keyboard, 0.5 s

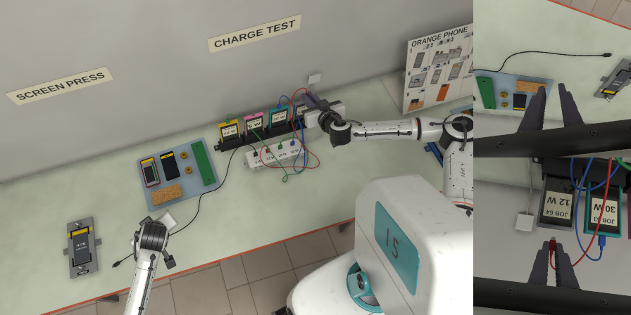R 178 1007 725, -24 46 85, -96 0 -27, 12. L -328 1025 268, -28 90 33, -76 0 -65, 25. Base. Camera 1215, -7 90 44, 100 7 0

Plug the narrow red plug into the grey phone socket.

R> f5 w1 x12
